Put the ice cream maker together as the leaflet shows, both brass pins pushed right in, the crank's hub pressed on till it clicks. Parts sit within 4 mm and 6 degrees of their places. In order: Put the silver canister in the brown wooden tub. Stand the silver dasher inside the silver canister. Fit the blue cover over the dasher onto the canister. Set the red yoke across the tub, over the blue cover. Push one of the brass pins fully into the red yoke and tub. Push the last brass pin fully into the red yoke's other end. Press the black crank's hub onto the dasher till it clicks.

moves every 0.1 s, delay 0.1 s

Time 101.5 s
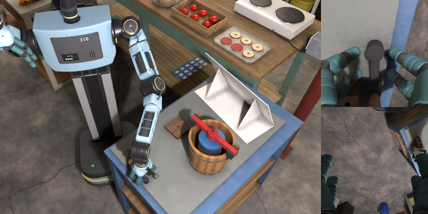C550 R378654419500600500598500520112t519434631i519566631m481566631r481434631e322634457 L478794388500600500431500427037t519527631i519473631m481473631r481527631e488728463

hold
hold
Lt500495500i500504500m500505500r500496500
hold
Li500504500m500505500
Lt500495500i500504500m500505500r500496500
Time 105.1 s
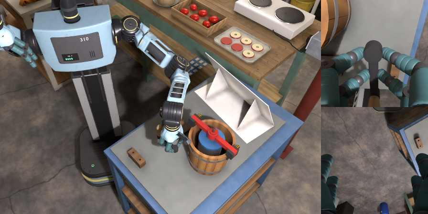C550 R379654419500600500598500520112t519434631i519566631m481566631r481434631e322634457 L513745402501600500427500431017t519515629i519482630m481488631r481510630e519707477

L558463525500502500500e519471520
L558466525500502500500
L555472524
L550478523
L542486519500501500500
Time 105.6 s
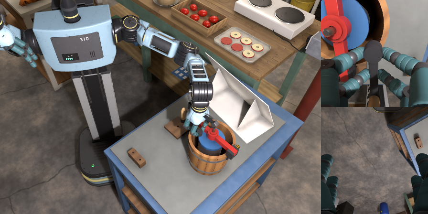C550 R379654419500600500598500520112t519434631i519566631m481566631r481434631e322633457 L535732411500600500426500433017t519515629i519482630m481488631r481510630e525699484

L534494516
L524501511
L515506508
L506507504
L502505503
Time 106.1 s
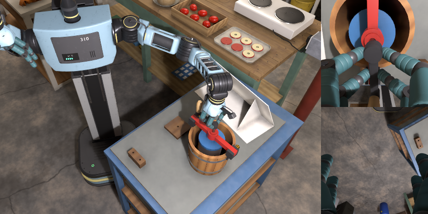C550 R379654419500600500598500520112t519434631i519566631m481566631r481434631e322633457 L548730416499600500425499434017t519515629i519482630m481488631r481510630e527696487

hold
hold
L498499501
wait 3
L497498501t499466478i500551452m500548448r500454454
hold
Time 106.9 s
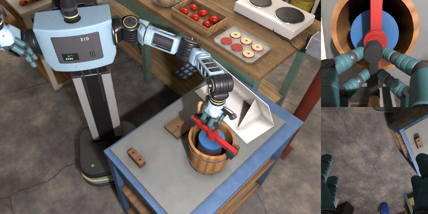C550 R379654419500600500598500520112t519434631i519566631m481566631r481434631e322633457 L549732417500600500425500434017t519515629i519482630m481488631r481510630e527697488

L497498501
hold
hold
L497500501502502499500
L496502500503503498500
L496505500504503498500
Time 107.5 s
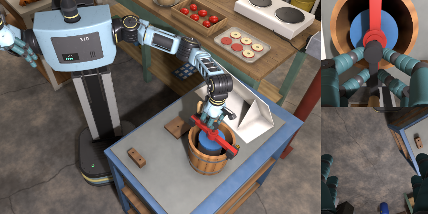C550 R379654419500600500598500520112t519434631i519566631m481566631r481434631e322633457 L549732417500600501425501434017t518515629i519482630m481488631r481510630e527697487

L497507500
L498509501
L499510501
L499511501
L499512501501500500500
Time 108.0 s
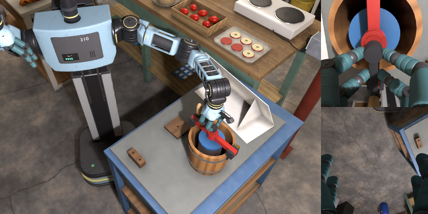C550 R379654419500600500598500520112t519434631i519566631m481566631r481434631e322633457 L548736417502600504423504436017t518515629i519482630m481488631r481510630e526698487

L499511501
L499511501501500501500
L500514500
L500516500502500502500
Lt501465475i500550454m500548450r500454452
